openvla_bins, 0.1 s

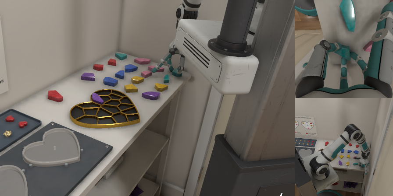R 130 -120 1313, -12 87 48, -15 -50 86, 36, tips 0 -25 148, 111 -36 131, 16 22 147, -16 21 147, -111 -36 131. Base. Camera 535, 12 -87 -48

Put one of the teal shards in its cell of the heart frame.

128 125 127 128 128 128 34 128 131 127 126 129 130 126 126 127 130 126 127 131 129 131 128 128 128
